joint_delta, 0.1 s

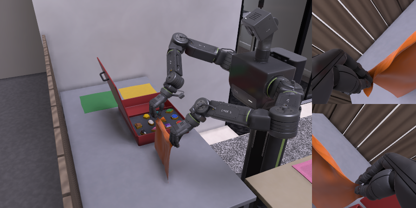R joints 114 32 -120 107 58 -54 82, 576 -82 229, 11 1 -99, 98 14 11, 0, tips 13 32 105, 19 43 106, 3 40 105, -11 38 102, -23 39 92. L joints 101 45 -104 110 55 -60 69, 574 137 229, 11 -2 -99, -98 13 -11, 0, tips 11 -38 104, 18 -41 105, 4 -43 107, -11 -38 103, -23 -40 92. Torso joints 732. Base. Camera 978 946 951, -31 -80 -51, -93 37 -2

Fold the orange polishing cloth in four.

R488513492551466481544500t500512496i498492497m500497499r500500500l500500500 L489515488549477485535501t503490497i499505498m500506497r500500500l500500500 B500500500
